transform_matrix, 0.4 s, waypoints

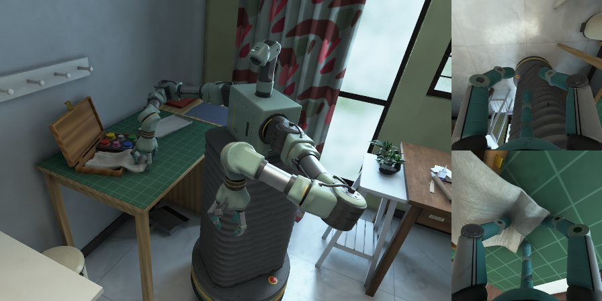R 448 -251 17, 11 -6 -99, -89 45 -13, 59, tips 0 -38 147, 33 18 146, -32 18 146. L 324 381 175, 0 0 -100, 93 -37 0, 48, tips 0 32 146, 28 -16 147, -28 -16 147. Base. Camera 656 945 817, -40 -76 -51, -91 42 8
right matrix: -0.451 -0.886 0.111 0.448 -0.893 0.447 -0.059 -0.251 0.003 -0.126 -0.992 0.017; gripper: 0.059; thumb: 0.000 -0.038 0.147; index: 0.033 0.018 0.146; middle: -0.032 0.018 0.146
left matrix: 0.367 0.930 0.002 0.324 0.930 -0.367 0.001 0.381 0.002 0.002 -1.000 0.175; gripper: 0.048; thumb: 0.000 0.032 0.146; index: 0.028 -0.016 0.147; middle: -0.028 -0.016 0.147
base: 0.000 0.000 0.000

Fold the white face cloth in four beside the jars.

right matrix: -0.450 -0.886 0.109 0.448 -0.893 0.446 -0.059 -0.252 0.004 -0.124 -0.992 0.012; gripper: 0.036; thumb: 0.000 -0.029 0.144; index: 0.022 0.013 0.144; middle: -0.022 0.013 0.144
left matrix: 0.367 0.930 0.001 0.325 0.930 -0.367 0.001 0.381 0.001 0.001 -1.000 0.175
